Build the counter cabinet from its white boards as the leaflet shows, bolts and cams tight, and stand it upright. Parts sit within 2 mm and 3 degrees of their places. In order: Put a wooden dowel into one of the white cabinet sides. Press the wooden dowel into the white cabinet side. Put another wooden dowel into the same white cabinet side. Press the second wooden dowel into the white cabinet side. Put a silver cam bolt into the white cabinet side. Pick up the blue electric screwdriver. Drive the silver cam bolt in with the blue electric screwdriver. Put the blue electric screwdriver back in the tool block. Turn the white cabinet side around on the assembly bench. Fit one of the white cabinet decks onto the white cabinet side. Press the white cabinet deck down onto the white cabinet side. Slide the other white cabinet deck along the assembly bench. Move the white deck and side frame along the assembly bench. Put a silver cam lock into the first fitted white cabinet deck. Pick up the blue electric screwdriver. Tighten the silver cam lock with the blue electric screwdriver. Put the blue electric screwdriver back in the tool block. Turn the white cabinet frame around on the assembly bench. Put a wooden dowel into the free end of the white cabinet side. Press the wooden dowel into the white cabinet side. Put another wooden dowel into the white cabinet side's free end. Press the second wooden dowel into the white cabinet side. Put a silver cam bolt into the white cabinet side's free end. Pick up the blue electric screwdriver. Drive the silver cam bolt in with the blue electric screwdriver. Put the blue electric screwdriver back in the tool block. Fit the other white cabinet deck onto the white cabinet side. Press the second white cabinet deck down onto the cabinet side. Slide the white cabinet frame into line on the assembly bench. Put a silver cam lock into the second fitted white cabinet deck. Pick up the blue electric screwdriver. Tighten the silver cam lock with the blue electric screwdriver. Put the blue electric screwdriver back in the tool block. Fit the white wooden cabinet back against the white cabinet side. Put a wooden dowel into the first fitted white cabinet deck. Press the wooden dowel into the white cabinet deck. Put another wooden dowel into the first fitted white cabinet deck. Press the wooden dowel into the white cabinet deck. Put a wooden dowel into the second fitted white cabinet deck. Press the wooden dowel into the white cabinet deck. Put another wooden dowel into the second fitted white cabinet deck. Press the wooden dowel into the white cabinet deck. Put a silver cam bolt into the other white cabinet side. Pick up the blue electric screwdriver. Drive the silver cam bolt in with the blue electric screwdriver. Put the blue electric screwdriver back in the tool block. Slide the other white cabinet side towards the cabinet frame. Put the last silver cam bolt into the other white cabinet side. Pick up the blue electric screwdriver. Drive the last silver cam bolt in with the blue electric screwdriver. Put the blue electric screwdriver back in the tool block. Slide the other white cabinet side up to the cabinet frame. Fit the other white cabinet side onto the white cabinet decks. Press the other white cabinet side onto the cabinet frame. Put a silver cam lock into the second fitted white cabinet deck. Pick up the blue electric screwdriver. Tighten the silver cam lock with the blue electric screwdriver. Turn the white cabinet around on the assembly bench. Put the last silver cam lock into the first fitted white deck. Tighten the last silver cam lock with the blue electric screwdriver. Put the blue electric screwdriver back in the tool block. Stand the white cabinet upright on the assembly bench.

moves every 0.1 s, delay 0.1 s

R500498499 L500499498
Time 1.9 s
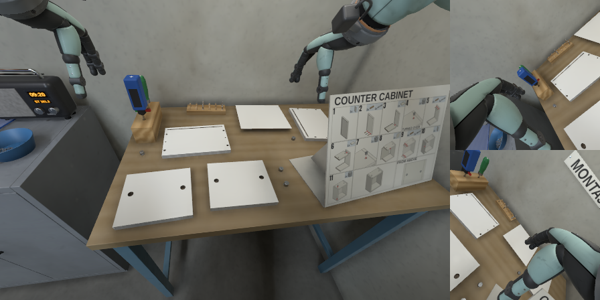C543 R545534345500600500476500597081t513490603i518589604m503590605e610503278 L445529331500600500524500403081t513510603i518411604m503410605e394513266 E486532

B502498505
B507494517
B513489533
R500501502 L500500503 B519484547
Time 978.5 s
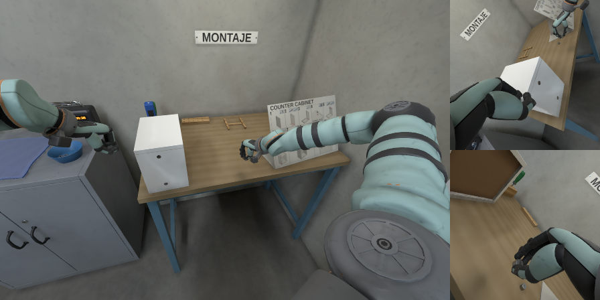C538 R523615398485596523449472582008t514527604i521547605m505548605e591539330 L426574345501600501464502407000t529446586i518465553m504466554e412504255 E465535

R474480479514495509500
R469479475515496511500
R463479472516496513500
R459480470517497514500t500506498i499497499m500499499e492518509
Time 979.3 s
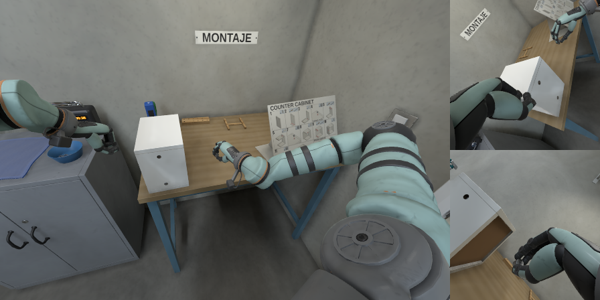C538 R492599377454566560463425554008t513528604i521547605m505549605e586557335 L426574345501600501464502407000t529446586i518465553m504466554e412504255 E465535

R455495471516505514500
R453497472517506514500
R452500474517509513500e442563499
R452502477517511513500e435557492
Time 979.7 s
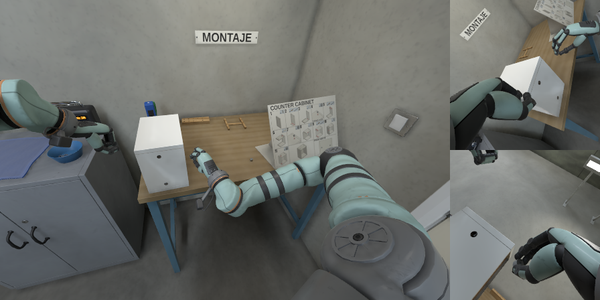C538 R473596366448538577484408535008t513528604i521547605m505549605e566583338 L426574345501600501464502407000t529446586i518465553m504466554e412504255 E465535

R454504483517512512500e435548485
R458506490516513510500
R465506500514513508500
R473505508512511506500
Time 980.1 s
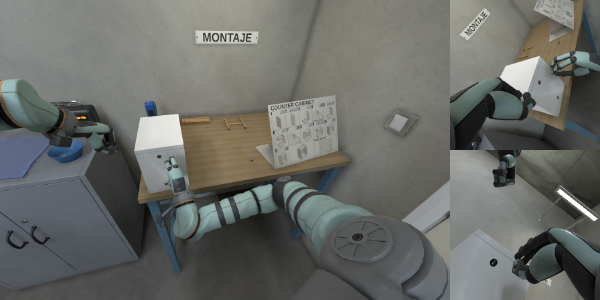C538 R454597362461509591505401512008t513528604i521547605m505549605e539600330 L426574345501600501464502407000t529446586i518465553m504466554e413504255 E465535

R482503513508508503500
R489501514505506502500
R495499509
hold
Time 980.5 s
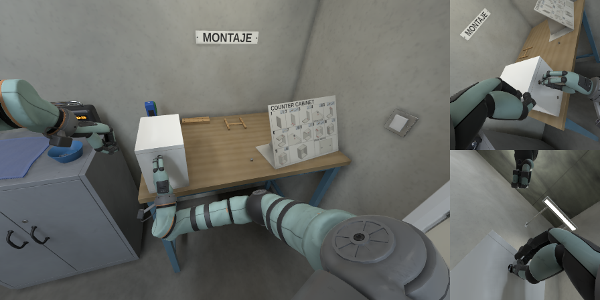C538 R447598367472496596511401499008t513528604i521547605m505549605e529602326 L426574345501600501464502407000t529446586i518465553m504466554e413504255 E465535

hold
hold
R501499499
hold
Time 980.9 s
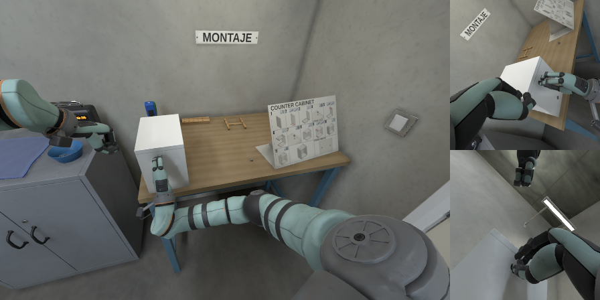C538 R447598368472497596511401500008t513528604i521547605m505549605e529602326 L426574345501600501464502407000t529446586i518465553m504466554e413504255 E465535

R501499500
R502499500
hold
hold
hold
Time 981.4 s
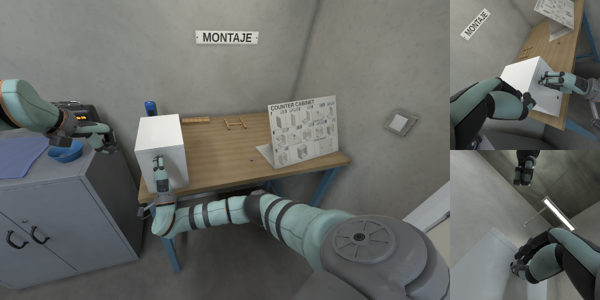C538 R447599368472497596511401500008t513528604i521547605m505549605e529602326 L426574345501600501464502407000t529446586i518465553m504466554e413504255 E465535

R500498500
R500497502
R500497503
R500498503
R500498502
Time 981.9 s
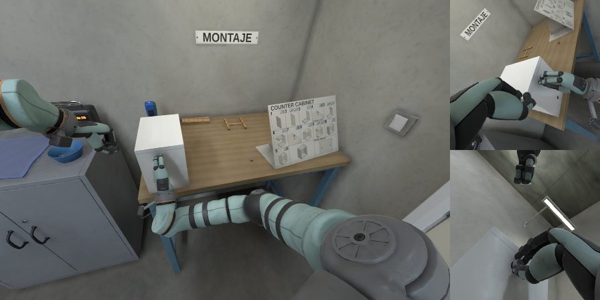C538 R447598369472497596511401500008t513528604i521547605m505549605e529601326 L426574345501600501464502407000t529446586i518465553m504466554e413504255 E465535

R499498501
R499498501
R500498502
R500498501
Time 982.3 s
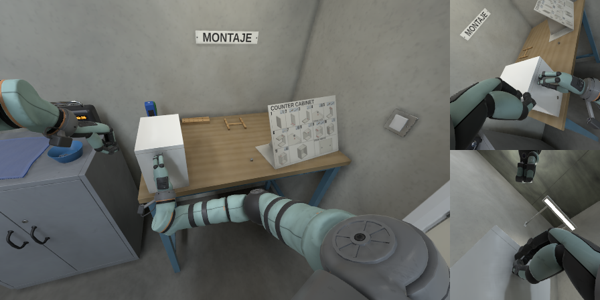C538 R447598370472497596511401500008t513528604i520547605m505549605e528601326 L426574345501600501464502407000t529446586i518465553m504466554e413504255 E465535

R500498501t502506499m500498500
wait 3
Rt501504499m500499500
Rt500501500i500499500
Rt500499500i500501500m500501500
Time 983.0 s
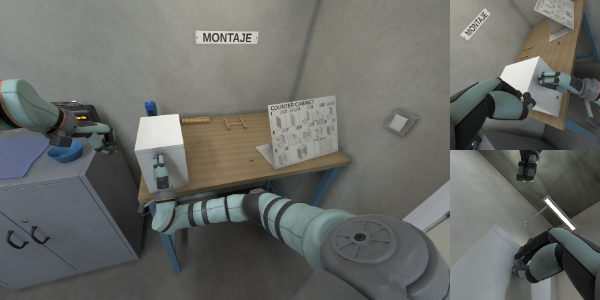C538 R447598371472497596511401500009t513527604i521547606m505549605e528601326 L426574345501600501464502407000t529446586i518465553m504466554e413504255 E465535

Rt500499500i500502500
Rt500498500i500502500m500503500
Rt500497500i500503500m500503500
Rt500493500i500507500m500507500
Rt500491500i500510500m500507500
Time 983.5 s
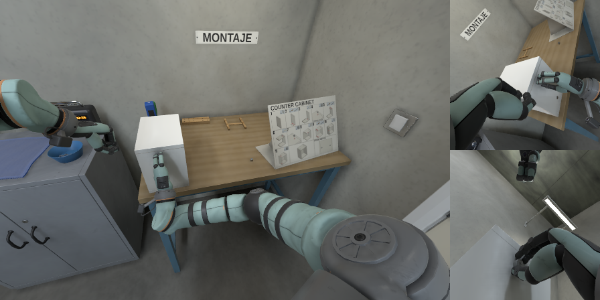C538 R447598371472497596511401500014t513525604i521551606m505552605e528601327 L426574345501600501464502407000t529446586i518465553m504466554e413504255 E465535

Rt500490500m500506500
Rt500491500
hold
Ri499500500
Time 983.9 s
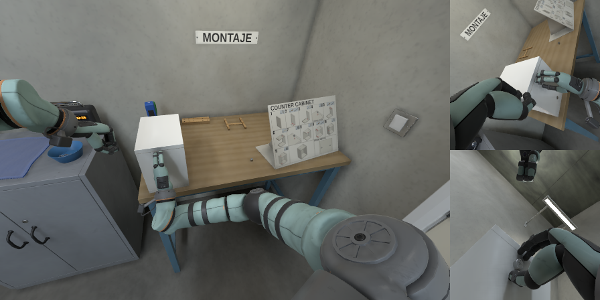C538 R447598371472497596511401500030t513516604i521559606m505558605e528601327 L426574345501600501464502407000t529446586i518465553m504466554e413504255 E465535

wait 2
Rt499500501
hold
R501498498t499501501
R503498492t499501500e501500501
R505499485t500503500e503502499
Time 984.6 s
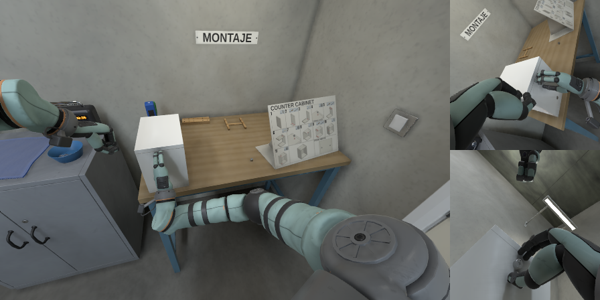C538 R447598370472497596511401500031t512515605i520558606m505558605e529601327 L426574345501600501464502407000t529446586i518465553m504466554e413504255 E465535

R506499481t500505500e505505497
R506498480e504505496
R504498487e502503498
hold
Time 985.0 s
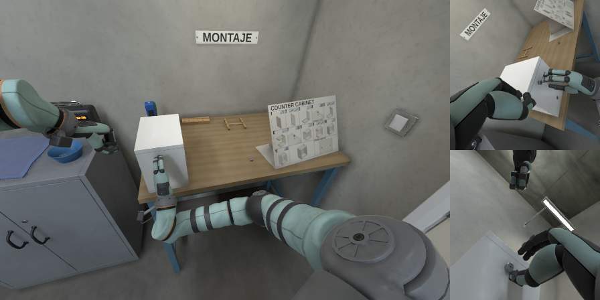C538 R449598363472497596511401500027t512519605i520558606m505558605e531603326 L426574345501600501464502407000t529446586i518465553m504466554e413504255 E465535

R500499499
hold
hold
L501498498
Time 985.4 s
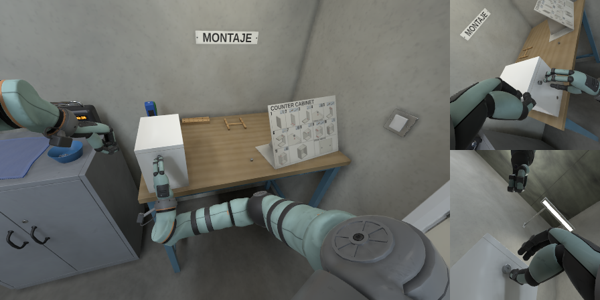C538 R449598363472497596511401500026t512520605i520558606m505558605e531603326 L426574345501600501464502407000t529446586i518465553m504466554e413504255 E465535

hold
R500497498
hold
hold
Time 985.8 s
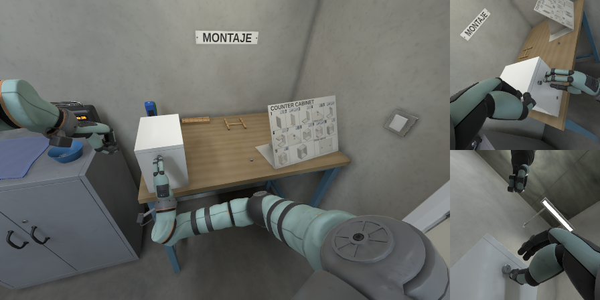C538 R449598363472497596511401500026t512520605i520558606m505558605e531603326 L426574345501600501464502407000t529446586i518465553m504466554e413504255 E465535

hold
B500501498
B501503493
B502507486
B504511478
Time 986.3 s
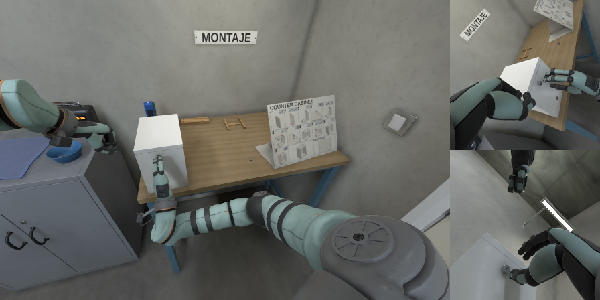C538 R449598363472497596511401500026t512520605i520558606m505558605e531603325 L426574345501600501464502407000t529446586i518465553m504466554e412504255 E465535

B505514471
R498499498 B506517464
B508521457
B509524451
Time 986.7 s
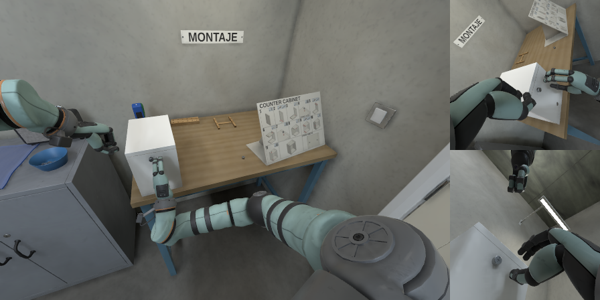C538 R449598363472497596511401500026t512520605i520558606m505558605e531603325 L426574345501600501464502407000t529446586i518465553m504466554e412504256 E465535

B510527445
B511529440
B512531434
B513533430
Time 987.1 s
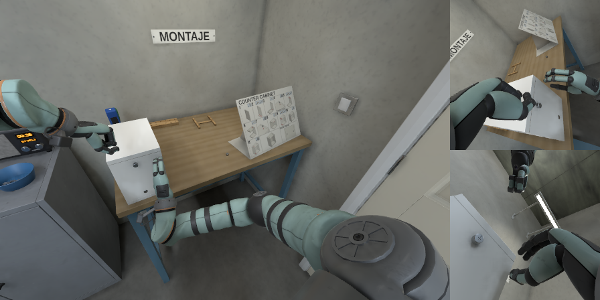C538 R449598363472497596511401500026t512520605i520558606m505558605e531603324 L426574345501600501464502407000t529446586i518465553m504466554e411504257 E465535

B514536426
B515537423
B516538421
B516539419
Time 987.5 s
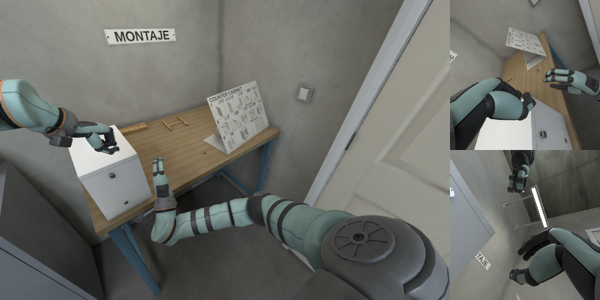C538 R449598363472497596511401500026t512520605i520558606m505558605e531603324 L426574345501600501464502407000t529446586i518465553m504466554e411504258 E465535

B516539418
B516539417
B516539417
B516539419
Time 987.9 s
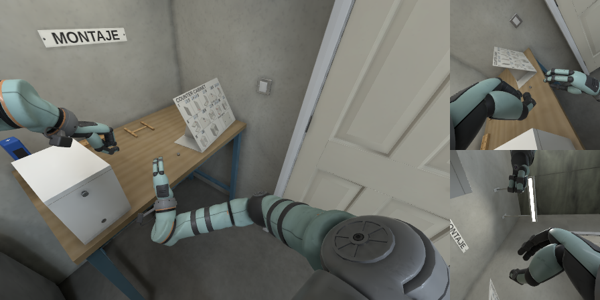C538 R449598363472497596511401500026t512520605i520558606m505558605e532603324 L426574345501600501464502407000t529446586i518465553m504466554e411504258 E465535

B515538421
B515537422
B515536425
B514534429
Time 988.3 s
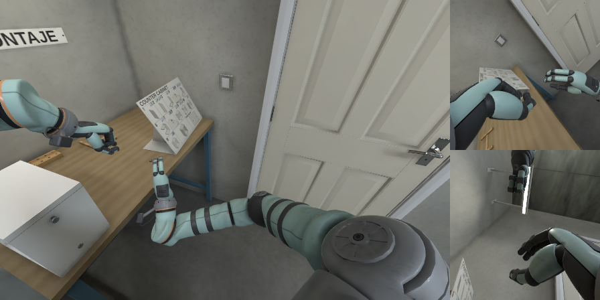C538 R449598363472497596511401500026t512520605i520558606m505558605e532603325 L426574345501600501464502407000t529446586i518465553m504466554e412504258 E465535

B512532433
B511529438
B511527444
B509524450
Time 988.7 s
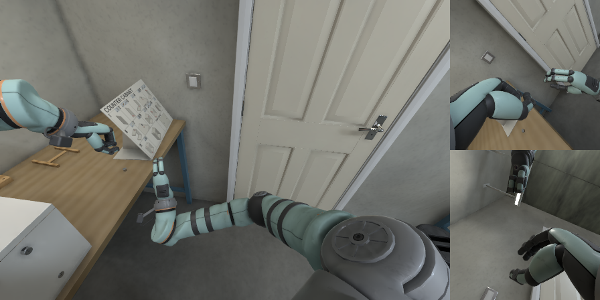C538 R449598363472497596511401500026t512520605i520558606m505558605e532603325 L426574345501600501464502407000t529446586i518465553m504466554e412504257 E465535

B508522455
B507519461
B506515469
B504511476
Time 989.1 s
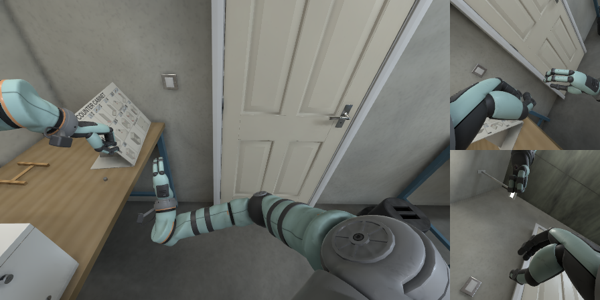C538 R449598363472497596511401500026t512520605i520558606m505558605e532603325 L426574345501600501464502407000t529446586i518465553m504466554e413504256 E465535

B502508483
B501505491
hold
hold
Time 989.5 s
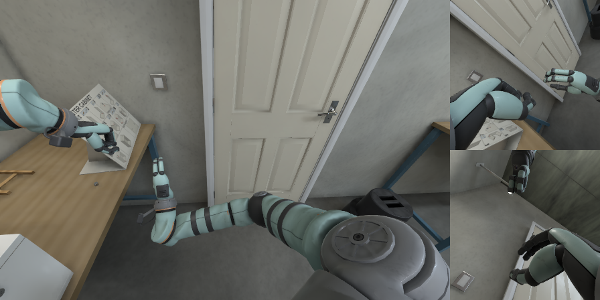C538 R449598362472497596511401500026t512520605i520558606m505558605e531603326 L426574345501600501464502407000t529446586i518465553m504466554e413504255 E465535

hold
E501499
E513498
E537497
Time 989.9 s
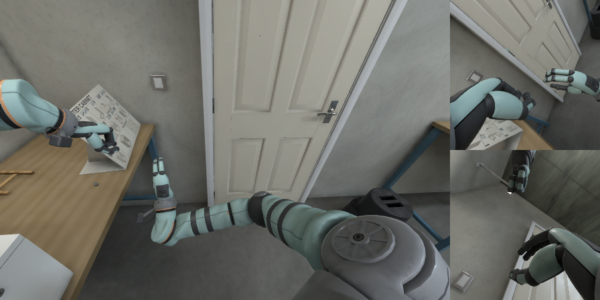C538 R450598363472497596511401500026t512520605i520558606m505558605e531603325 L427574345501600501464502407000t529446586i518465553m504466554e413504255 E465535

E569495
E601492
E627489
E643488
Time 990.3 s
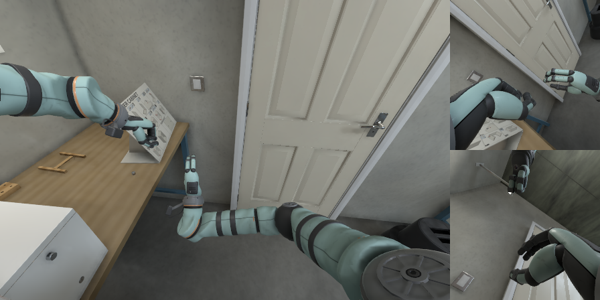C537 R491598372503497600510401497026t512520605i520558606m505558605e558603311 L464574362501600501437502422000t529446586i518465553m504466554e424504281 E483534

E650487
E646488
E631489
E607491
